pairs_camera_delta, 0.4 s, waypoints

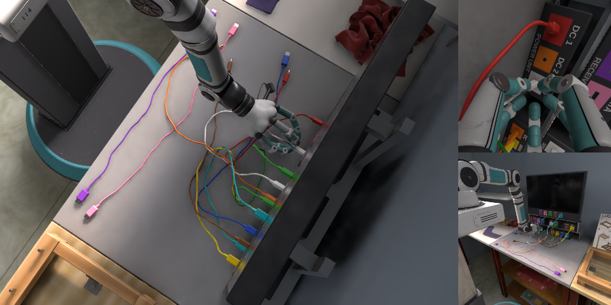R 161 -28 1262, 77 56 31, -1 50 -87, 26, tips 0 -22 146, 20 -7 146, 13 17 146, -12 17 146, -21 -5 146. Base. Camera 1274, 1 -22 -98

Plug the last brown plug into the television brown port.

position x=-48 y=-69 z=-135 rotation rx=+6.8 ry=-14.9 rz=-5.5 grip=+9 thumb thumb_x=+0 thumb_y=-4 thumb_z=+0 index index_x=+6 index_y=-1 index_z=+0 middle middle_x=+3 middle_y=+4 middle_z=+1 ring ring_x=-3 ring_y=+4 ring_z=+1 little little_x=-4 little_y=-3 little_z=+1 | base forward=+0 left=+0 turn_left=+0.0
